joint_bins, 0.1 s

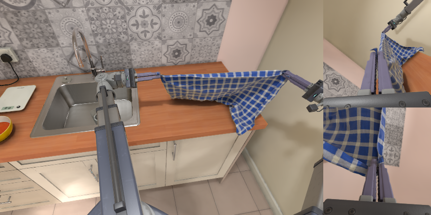R joints 6 167 169 97 -81 -9, 846 -18 1176, 26 96 12, -17 -8 98, 3. L joints 54 73 73 97 -106 48, 513 428 1176, 61 -78 12, -52 -51 -68, 3. Torso joints 658. Camera 26 49 1610, 56 41 -72, 59 -81 0

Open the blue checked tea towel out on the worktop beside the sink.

129 127 127 133 127 141 0 127 125 125 134 126 141 15 128
